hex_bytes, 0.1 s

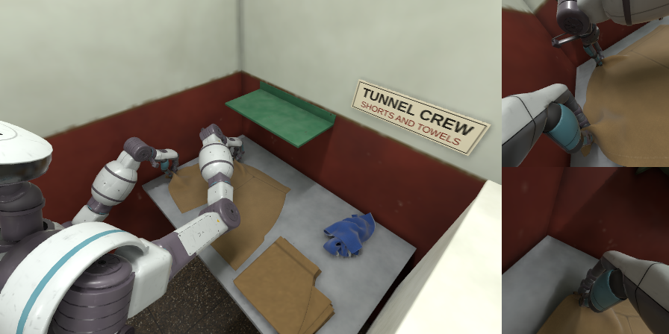R -88 907 1091, 3 100 7, 85 -6 53, 0, tips 21 48 154, 32 67 156, 5 66 155. L -385 886 950, 0 100 6, -58 5 -81, 0, tips 21 -41 153, 26 -62 154, 6 -59 154. Base. Camera 952, 0 67 74, 100 0 0

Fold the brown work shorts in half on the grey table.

7C880A7C07D58207E9FFF80080080080080080080080080086180A77D82A7E9828FFF800800800800800800800800800800800800
